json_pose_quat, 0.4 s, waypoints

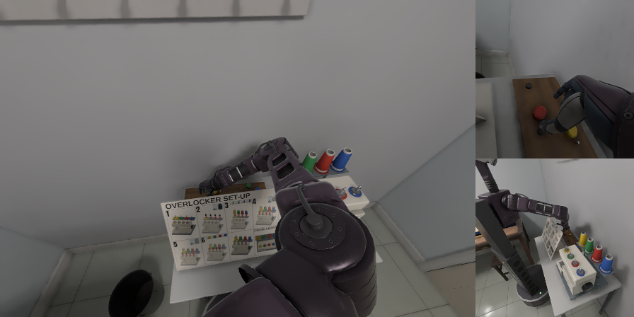R 510 -232 63, -2 25 -97, 100 8 0, 33, tips 12 8 105, 13 71 106, 5 37 63, -8 33 56, -18 33 50. Base. Head -45 46. Camera 108 -60 752, 49 -49 -72, -71 -71 0
{"arm": {"position": [0.510, -0.232, 0.063], "rotation": [0.091, -0.674, -0.728, -0.085], "gripper": 0.033, "thumb": [0.012, 0.008, 0.105], "index": [0.013, 0.071, 0.106], "middle": [0.005, 0.037, 0.063], "ring": [-0.008, 0.033, 0.056], "little": [-0.018, 0.033, 0.050]}, "base": [0.000, 0.000, 0.000], "head": [-0.785, 0.804]}

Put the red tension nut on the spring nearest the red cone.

{"arm": {"position": [0.508, -0.226, 0.041], "rotation": [0.091, -0.675, -0.727, -0.085], "gripper": 0.027, "thumb": [0.012, 0.013, 0.105], "index": [0.013, 0.068, 0.106], "middle": [0.005, 0.037, 0.062], "ring": [-0.008, 0.033, 0.055], "little": [-0.017, 0.033, 0.050]}, "head": [-0.782, 0.804]}
